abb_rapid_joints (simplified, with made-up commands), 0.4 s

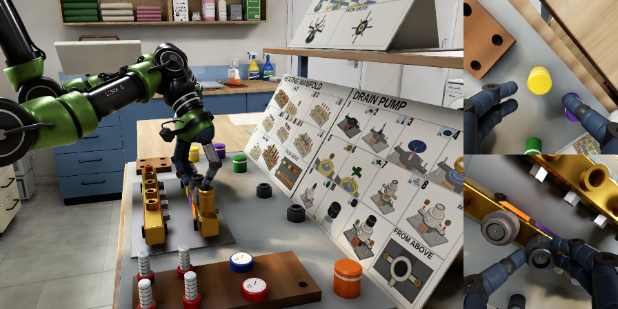R joints -34 13 93 -40 -98 -104, 509 -15 93, 0 1 -100, -63 77 1, 28, tips 0 -24 144, 12 21 146, -12 22 146. L joints 12 8 101 -18 -74 -153, 554 359 108, 0 0 -100, 76 65 0, 54, tips 0 36 145, 12 -35 146, -12 -35 146. Torso joints 736. Base. Camera 404 -755 377, 23 93 -30, 97 -25 -2
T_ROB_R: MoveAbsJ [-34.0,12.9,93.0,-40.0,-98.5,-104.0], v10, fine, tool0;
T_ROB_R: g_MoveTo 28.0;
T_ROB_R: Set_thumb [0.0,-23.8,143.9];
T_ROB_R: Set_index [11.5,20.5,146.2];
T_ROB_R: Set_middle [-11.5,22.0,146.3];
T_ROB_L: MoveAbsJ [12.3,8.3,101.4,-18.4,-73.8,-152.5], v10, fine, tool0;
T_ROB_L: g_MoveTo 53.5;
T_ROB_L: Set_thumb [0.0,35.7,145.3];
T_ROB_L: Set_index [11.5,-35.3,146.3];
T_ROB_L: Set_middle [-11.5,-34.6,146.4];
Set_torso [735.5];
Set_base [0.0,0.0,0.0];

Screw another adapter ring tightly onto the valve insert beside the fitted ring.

T_ROB_R: MoveAbsJ [-33.1,9.5,97.5,-34.8,-86.6,-121.5], v60, fine, tool0;
T_ROB_R: g_MoveTo 34.9;
T_ROB_R: Set_thumb [0.0,-26.9,144.1];
T_ROB_R: Set_index [11.5,23.3,146.4];
T_ROB_R: Set_middle [-11.5,24.7,146.5];
T_ROB_L: MoveAbsJ [12.3,8.3,101.5,-18.4,-73.8,-152.6], v10, fine, tool0;
T_ROB_L: g_MoveTo 53.7;
T_ROB_L: Set_thumb [0.0,35.2,145.0];
T_ROB_L: Set_index [11.5,-35.4,146.2];
T_ROB_L: Set_middle [-11.5,-34.6,146.5];
Set_base [-0.1,0.0,0.0];
